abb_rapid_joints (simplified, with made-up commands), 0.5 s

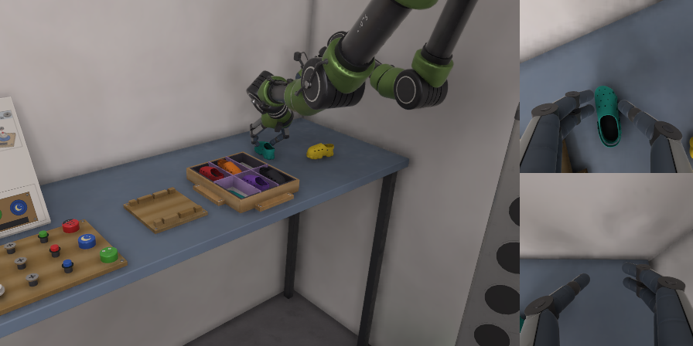R joints 33 11 91 45 -80 56, 619 -464 131, 61 -27 -74, -28 -95 12, 45, tips 0 -32 145, 12 30 147, -12 31 147. L joints -37 35 45 42 -62 50, 594 -245 44, 48 -32 -82, -73 -67 -17, 33, tips 0 25 145, 12 -26 147, -12 -24 147. Torso joints 688. Base. Camera -73 990 594, 44 -79 -42, -87 -50 4
T_ROB_R: MoveAbsJ [33.1,11.4,91.3,44.8,-79.8,56.5], v10, fine, tool0;
T_ROB_R: g_MoveTo 45.4;
T_ROB_R: Set_thumb [0.0,-32.1,145.4];
T_ROB_R: Set_index [11.5,30.1,146.8];
T_ROB_R: Set_middle [-11.5,30.8,146.8];
T_ROB_L: MoveAbsJ [-37.3,34.5,44.6,42.2,-62.4,50.2], v10, fine, tool0;
T_ROB_L: g_MoveTo 33.1;
T_ROB_L: Set_thumb [0.0,25.2,145.3];
T_ROB_L: Set_index [11.5,-25.8,146.7];
T_ROB_L: Set_middle [-11.5,-24.1,146.5];
Set_torso [687.7];
Set_base [0.0,0.0,0.0];

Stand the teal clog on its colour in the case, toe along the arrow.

T_ROB_R: g_MoveTo 45.2;
T_ROB_R: Set_thumb [0.0,-31.6,145.4];
T_ROB_R: Set_index [11.5,30.4,146.9];
T_ROB_R: Set_middle [-11.5,31.2,146.8];
T_ROB_L: MoveAbsJ [-37.2,34.5,44.4,42.2,-62.4,50.0], v10, fine, tool0;
T_ROB_L: g_MoveTo 20.1;
T_ROB_L: Set_thumb [0.0,18.5,145.9];
T_ROB_L: Set_index [11.5,-19.1,147.1];
T_ROB_L: Set_middle [-11.5,-18.2,147.1];
Set_base [0.1,0.1,0.0];
